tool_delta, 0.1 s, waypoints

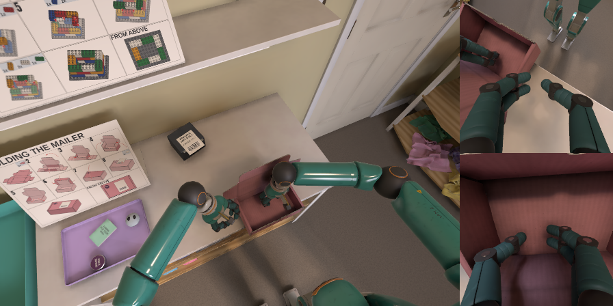R 156 871 288, 0 100 0, -91 0 -40, 32, tips 0 -25 146, 12 24 147, -12 24 147. L -9 784 188, 41 91 -4, -58 22 -78, 16, tips 0 16 144, 12 -17 146, -12 -17 146. Base. Camera 891, -1 87 49, 100 1 0

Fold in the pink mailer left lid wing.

R501498516500501500503t500498501i500502502m500499500 L492506490514513480504t500503501i500499501m500499500 B500500500
